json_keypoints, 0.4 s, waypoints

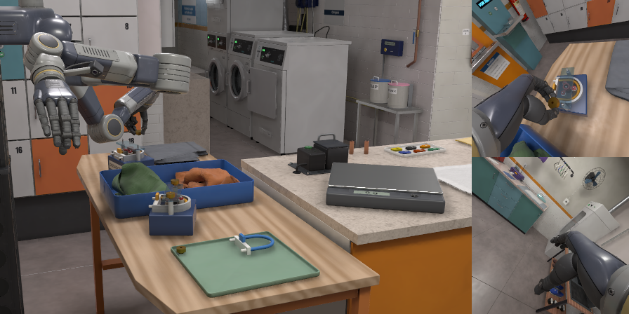R 82 -628 425, 0 -34 -94, 14 -93 34, 96, tips 15 -12 123, 21 106 124, 4 106 125, -13 107 122, -28 104 102. L 386 522 191, 12 13 -98, 78 -62 2, 19, tips 15 -29 124, 24 -64 125, 7 -63 126, -10 -42 56, -22 -42 51. Base. Camera 47 -1781 699, 29 92 -26, 95 -30 1
{"right": {"points": [81.8, -586.7, 537.6, 74.2, -573.6, 405.1, 90.3, -681.6, 444.4], "thumb": [15.0, -12.0, 123.1], "index": [21.1, 105.7, 124.2], "middle": [4.0, 106.3, 125.3], "ring": [-12.5, 106.7, 121.6], "little": [-28.1, 104.4, 102.2]}, "left": {"points": [371.1, 506.8, 308.9, 401.1, 509.6, 191.0, 370.1, 534.1, 190.4], "thumb": [15.4, -29.2, 124.4], "index": [24.1, -64.3, 125.3], "middle": [6.7, -63.1, 125.6], "ring": [-9.9, -42.4, 56.1], "little": [-21.8, -41.8, 50.9]}, "base": [0.0, 0.0, 0.000]}

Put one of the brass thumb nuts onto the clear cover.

{"right": {"points": [82.0, -587.2, 537.3, 74.1, -574.2, 404.8, 90.3, -682.1, 444.0]}, "left": {"points": [376.0, 514.0, 302.6, 395.6, 519.1, 183.7, 374.8, 531.7, 183.3], "thumb": [16.3, -38.0, 122.2], "index": [23.2, -58.5, 123.7], "middle": [6.6, -60.1, 124.5], "ring": [-10.0, -42.7, 56.0], "little": [-21.3, -41.6, 51.4]}, "base": [0.3, -0.2, 0.000]}
